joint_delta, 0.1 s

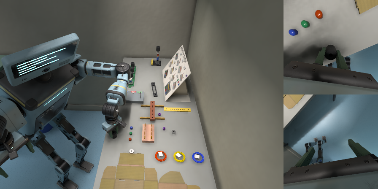R joints 33 116 23 125 126 -94 41, 341 -364 278, 0 0 -100, 0 -100 0, 110. L joints 120 26 -98 104 87 -82 61, 476 77 29, 0 0 -100, -30 -95 0, 33. Torso joints 358. Base. Camera 968 -504 983, -35 68 -65, 89 45 0

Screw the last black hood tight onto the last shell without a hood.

L505501505502506494500498 B500500500
